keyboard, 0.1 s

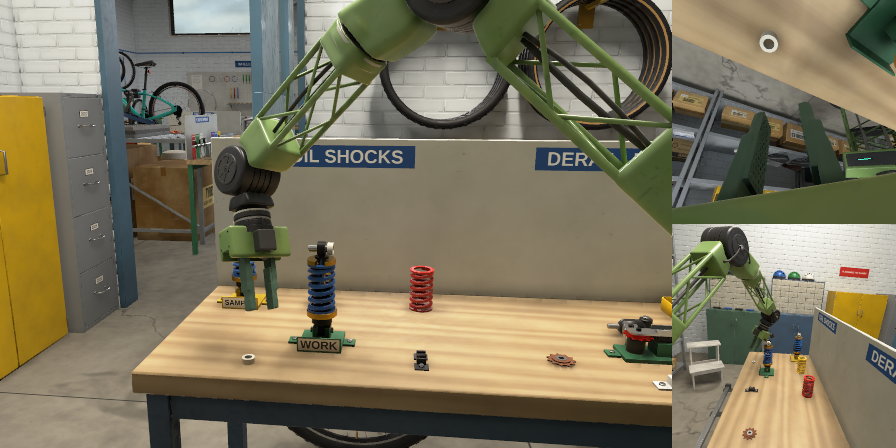R -121 330 846, 14 90 -42, 80 15 58, 30. Base. Camera 429, 0 21 98, 100 0 0

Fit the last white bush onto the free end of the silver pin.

> a6 f10 w2 k2 e2 l3
